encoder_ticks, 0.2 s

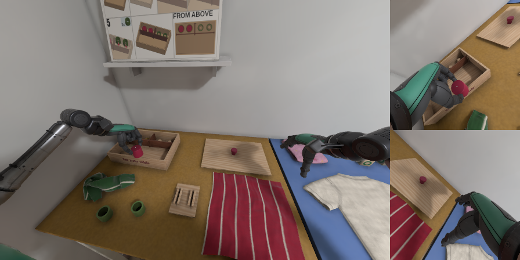R joints 35 45 -16 116 45 -78 18, 548 -224 129, 10 5 -99, 96 25 11, 96, tips 15 -12 123, 21 106 124, 4 106 125, -13 107 122, -28 104 102. L joints 10 60 14 110 72 -75 4, 489 375 125, -3 -16 -99, -98 20 0, 22, tips 16 -21 124, 15 -70 125, 7 -45 63, -10 -42 56, -22 -42 51. Torso joints 207. Base. Head 14 26. Camera 165 22 491, 78 22 -58, 24 -97 -4
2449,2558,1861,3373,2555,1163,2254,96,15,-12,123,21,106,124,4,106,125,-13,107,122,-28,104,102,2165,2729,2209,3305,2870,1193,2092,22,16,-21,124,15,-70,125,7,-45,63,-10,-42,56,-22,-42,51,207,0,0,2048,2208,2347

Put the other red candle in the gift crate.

2449,2558,1861,3373,2556,1163,2253,96,15,-12,123,21,106,124,4,106,125,-13,107,122,-28,104,102,2235,2736,2129,3282,2758,1210,2266,6,16,-33,122,17,-59,123,7,-44,63,-10,-42,56,-22,-42,50,207,0,0,2048,2208,2347
